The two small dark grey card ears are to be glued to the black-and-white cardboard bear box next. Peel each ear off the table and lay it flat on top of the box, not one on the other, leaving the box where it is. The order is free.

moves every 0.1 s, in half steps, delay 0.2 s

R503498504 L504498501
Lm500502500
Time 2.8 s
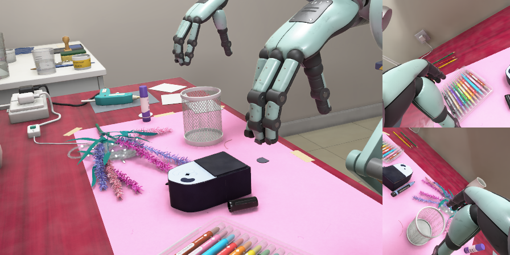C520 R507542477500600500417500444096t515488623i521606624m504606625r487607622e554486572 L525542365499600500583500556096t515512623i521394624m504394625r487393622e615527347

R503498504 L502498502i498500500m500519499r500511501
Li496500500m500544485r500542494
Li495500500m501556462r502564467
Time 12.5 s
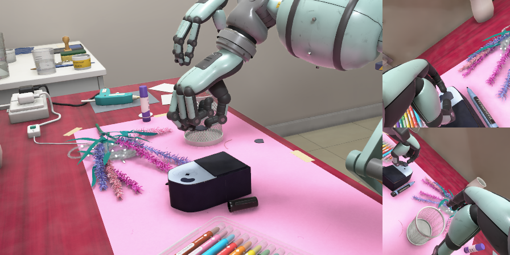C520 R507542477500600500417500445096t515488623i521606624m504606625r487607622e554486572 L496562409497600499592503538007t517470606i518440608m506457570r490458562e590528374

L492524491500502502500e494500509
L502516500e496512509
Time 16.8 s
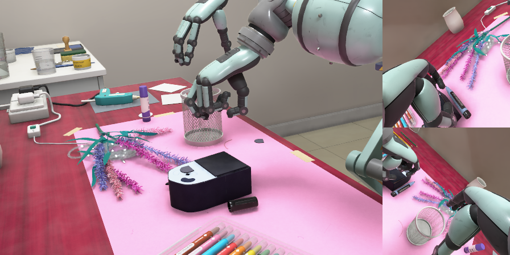C520 R507542477500600500417500445096t515488623i521606624m504606625r487607622e554486572 L508562428495600499598505517018t517476607i517429608m506457574r490460566e591526372

L565502586500518500500
L562510582500518498500e490492520
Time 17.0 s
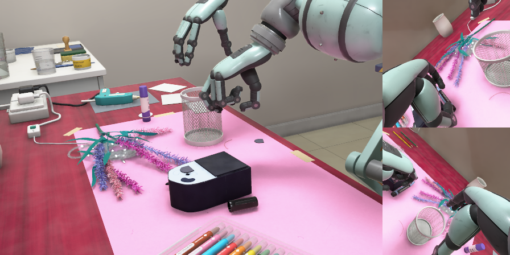C520 R507542477500600500417500445096t515488623i521606624m504606625r487607622e555486572 L515563437495600499599505509018t517476607i517429608m506457574r490460566e590526374

L556520573500518498500e491474518
L541534555500516500500e496486509
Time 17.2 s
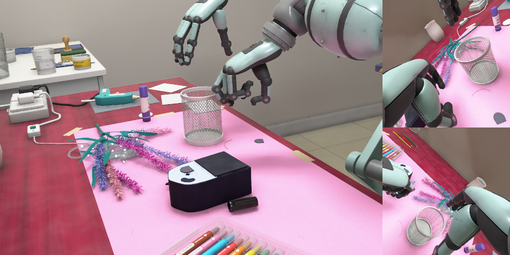C520 R507542477500600500417500445096t515488623i521606624m504606625r487607622e555486572 L522563446495600499600505503018t517476607i517429608m506457574r490460566e589527376

L527544534502514500500e500514502
L513542516502512500500
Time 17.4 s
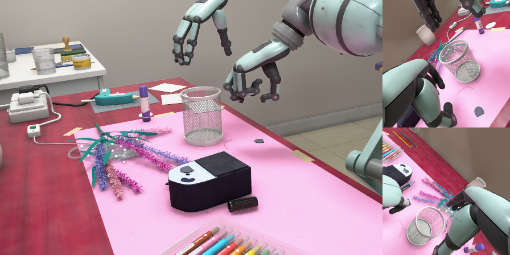C520 R506542477500600500417500445096t515488623i521606624m504606625r487607622e554485572 L527565454495600499600505496018t517476607i517429608m506457574r490460566e588523379

L505528503500508500500
L502514500500504500500
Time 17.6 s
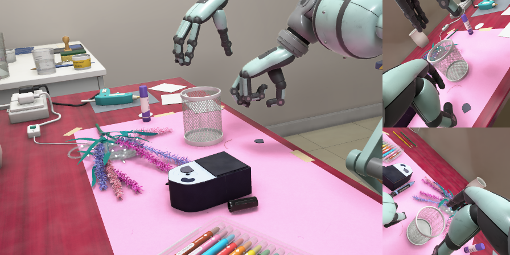C520 R507542477500600500417500445096t515488623i521606624m504606625r487607622e554486572 L530570458495600500599505491018t517476607i517429608m506457574r490460566e588524380

hold
hold
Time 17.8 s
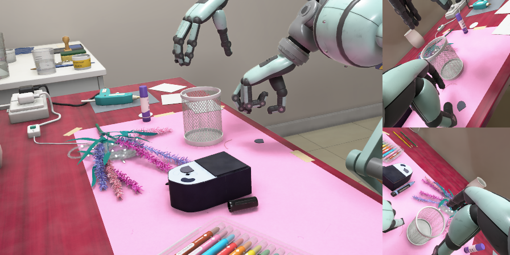C520 R506542477500600500417500445096t515488623i521606624m504606625r487607622e554485572 L530573459495600500599505488018t517476607i517429608m506457574r490460566e588526379

hold
hold
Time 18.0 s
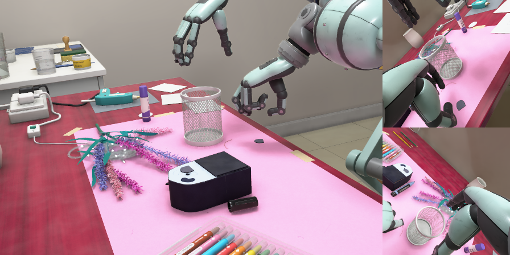C520 R507542477500600500417500445096t515488623i521606624m504606625r487607622e554485572 L530574459495600500599505487018t517476607i517429608m506457574r490460566e588526379

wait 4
L500510502
L498524500
L498540500500502498500
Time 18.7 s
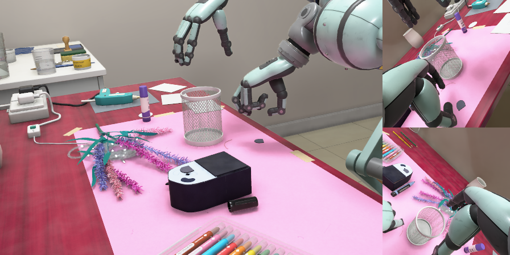C520 R507542477500600500417500445096t515488623i521606624m504606625r487607622e554485572 L530574459495600500599505487018t517476607i517429608m506457574r490460566e588526379

L496548501
L498548502
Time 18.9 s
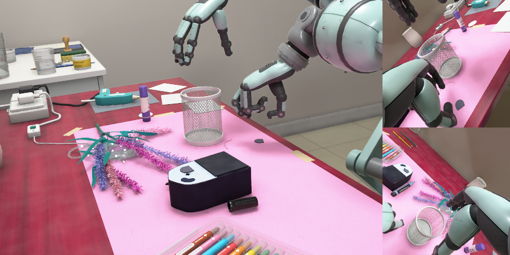C520 R507542477500600500417500445096t515488623i521606624m504606625r487607622e554485572 L530576459495600501599505487018t517476607i517429608m506457574r490460566e588528379

L500540502e504542501
L500530502e508544497
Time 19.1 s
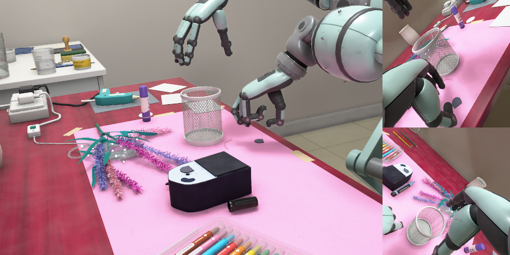C520 R507542477500600500417500445096t515488623i521606624m504606625r487607622e554485572 L529581458496600500599504487018t517476607i517429608m506457574r490460566e588531379

L500520502e508540497
L502516502
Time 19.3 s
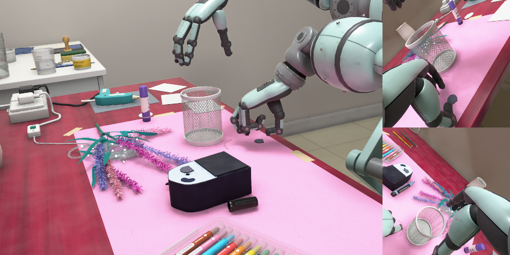C520 R507542477500600500417500445096t515488623i521606624m504606625r487607622e554485572 L529586459496600500599504486018t517476607i517429608m506457574r490460566e588534380

L502514502
L502512502
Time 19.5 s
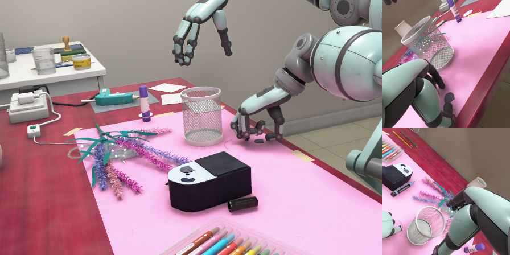C520 R507542477500600500417500445096t515488623i521606624m504606625r487607622e554486572 L529588459496600500599504486018t517476607i517429608m506457574r490460566e589538380

hold
hold
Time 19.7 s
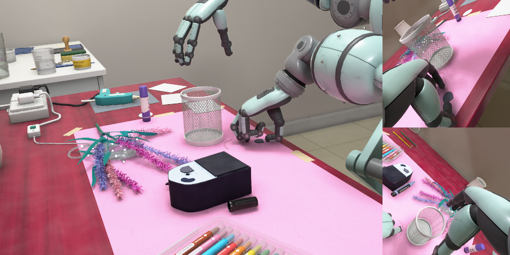C520 R507542477500600500417500445096t515488623i521606624m504606625r487607622e554486572 L529589459496600500599504486018t517476606i517429608m506457574r490460566e589539380

L502510500t501499501i500502500
Lt501496501i500505500
hold
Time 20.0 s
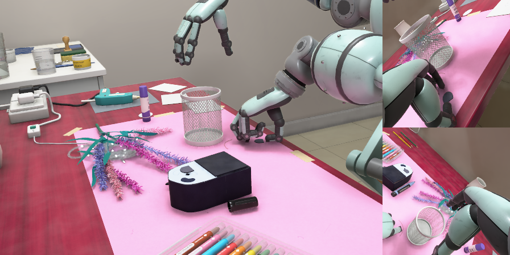C520 R507542477500600500417500445096t515488623i521606624m504606625r487607622e554486572 L529589459496600500599504487018t516476605i517429607m506457574r490460566e589540380

Li501504500
Li501504501
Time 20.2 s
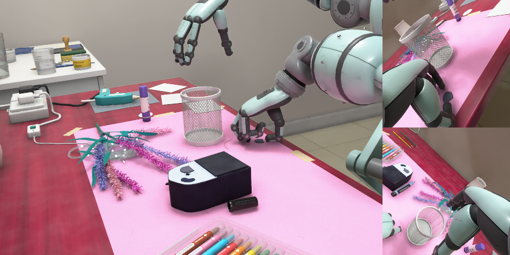C520 R507542477500600500417500445096t515488623i521606624m504606625r487607622e554486572 L529589459496600500599504486016t516476605i517432607m506457574r490460566e589540380

Lt501497501i501504501
Li500504501
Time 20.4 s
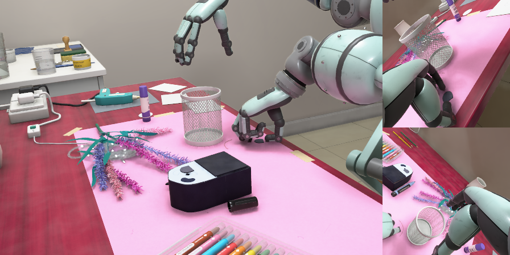C520 R507542477500600500417500445096t515488623i521606624m504606625r487607622e554486572 L529589459496600500599504486014t517474605i518434607m506457574r490460566e589540380

Lt501497501i500504500
Lt501496501i500504500
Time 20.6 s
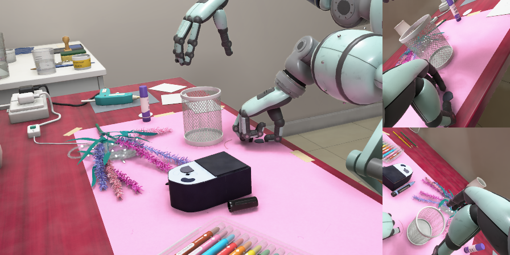C520 R507542477500600500417500445096t515488623i521606624m504606625r487607622e554486572 L529589459496600500599504486011t517473605i518437607m506457574r490460566e589540380

Li500504501
Lt500496501i500504501
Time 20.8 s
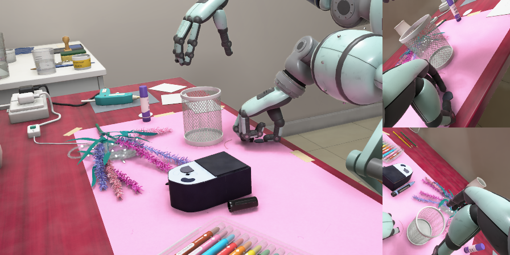C520 R507542477500600500417500445096t515488623i521606624m504606625r487607622e554486572 L529589459496600500599504486009t517472605i518439607m506457574r490460566e589540380

Lt501499501i500500501
Li500501499m500500498r500500499
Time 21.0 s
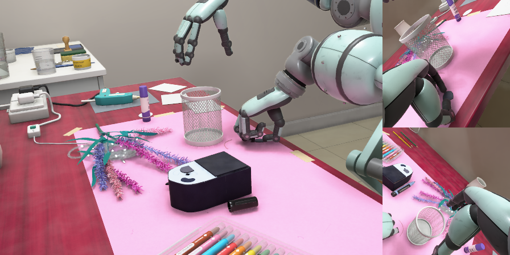C520 R507542477500600500417500445096t515488623i521606624m504606625r487607622e554486572 L529589459496600500599504486007t517470605i518440607m506457574r490460566e589540380

Lm500500497r500500497
hold
